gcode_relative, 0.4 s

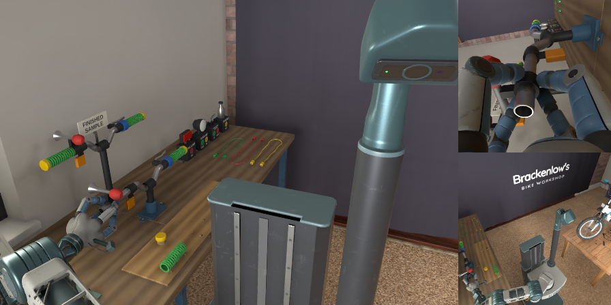R -353 -573 940, -99 -8 6, 4 -82 -58, 27, tips 0 -31 157, 17 0 157, 0 15 157, -29 0 157. Base. Camera 384 158 1570, -83 -36 -42, -39 92 -2

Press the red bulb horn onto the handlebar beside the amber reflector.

G91 G1 X-30.5 Y0.9 Z-0.5 A0.1 B0.0 C-0.8 S12.1
